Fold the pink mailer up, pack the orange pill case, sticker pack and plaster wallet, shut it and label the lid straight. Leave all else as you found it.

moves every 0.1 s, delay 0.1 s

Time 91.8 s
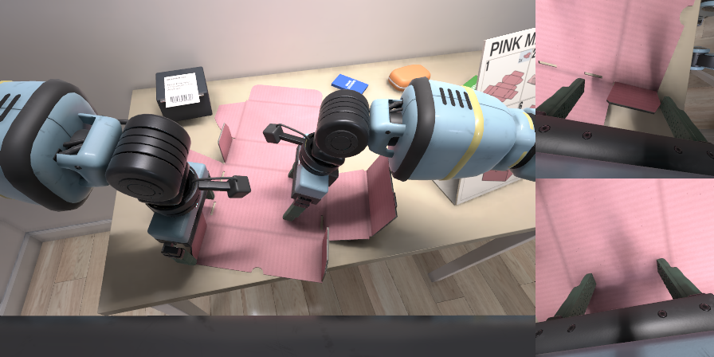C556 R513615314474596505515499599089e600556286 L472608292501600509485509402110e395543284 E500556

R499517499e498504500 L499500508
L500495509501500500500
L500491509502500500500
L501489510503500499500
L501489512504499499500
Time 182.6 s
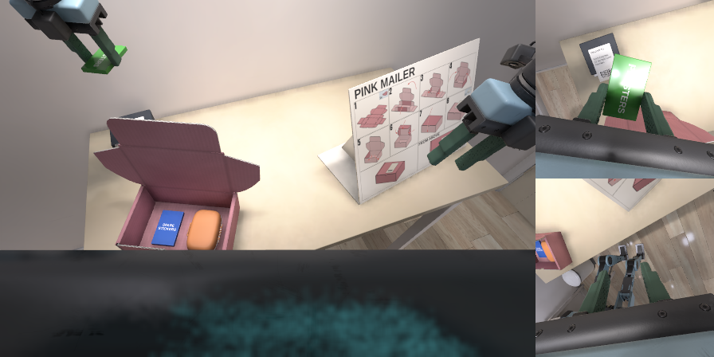C556 R574582309474596500596526500045e640555257 L421573364504597526599500485049e384521282 E500556

B477521534
B480518529
B484515524
B489511518
B493507511
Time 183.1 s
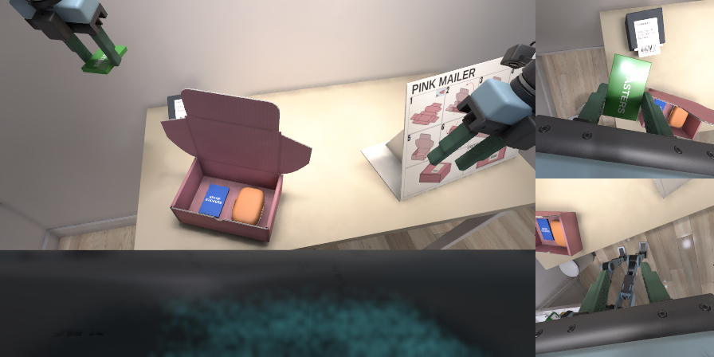C556 R574582309474596500596526500045e640555257 L421573364504597526599500485049e384521282 E500556

B497503505
hold
hold
hold
hold
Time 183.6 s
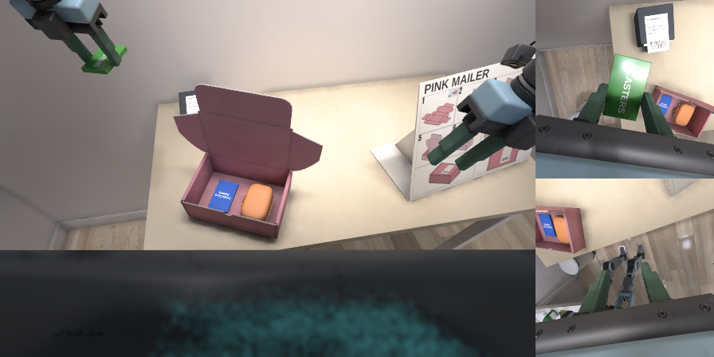C556 R574582309474596500596526501045e639555257 L421573364504597526599500485049e384521281 E500556

hold
hold
hold
L510508491500501500500
L522517480499502500500
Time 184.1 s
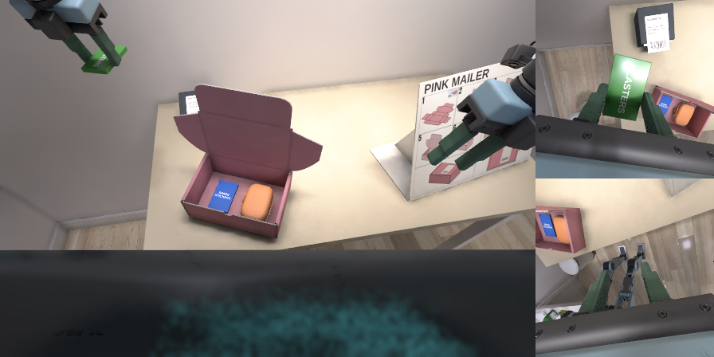C556 R574582309473596500596527501045e639555257 L422573363504597526599500485049e384521281 E500556

L530525472499503500500
L535531467499503500500
L537535466499503500500e500506502
L538536467499503500500e505505506
L539537470499503500500
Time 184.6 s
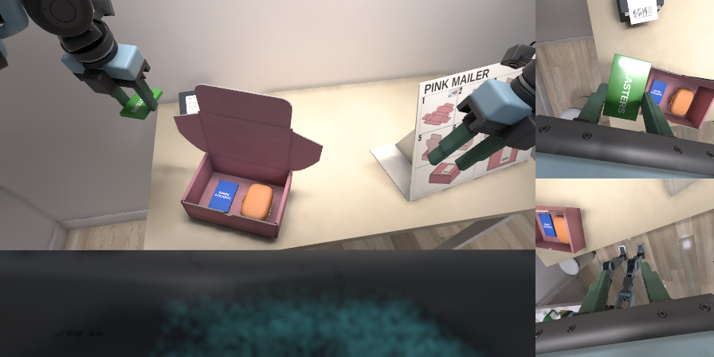C556 R574582309474596500596526500045e639555257 L440589347505597524598500480049e382524281 E500556

L541538473499503500500
L542539477499503500500
L542539481
L540541485499502500500e530516523
L536543489499502500500e531519521
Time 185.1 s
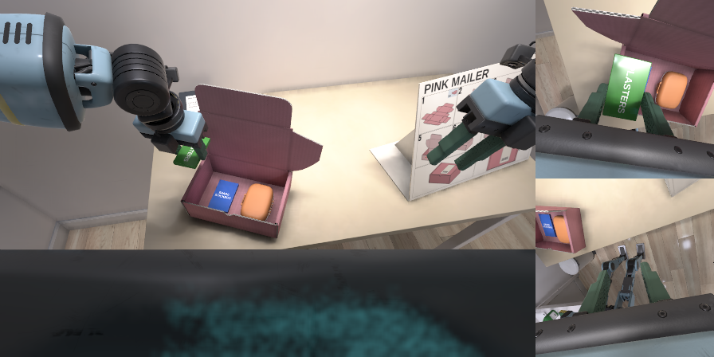C556 R574582309474596500596526500045e639555257 L463611334505597522597500475049e392531290 E500556

L524544494e524524515
L512545497500501499500e515526509
L503547499e510527505
L500546499
L500536500
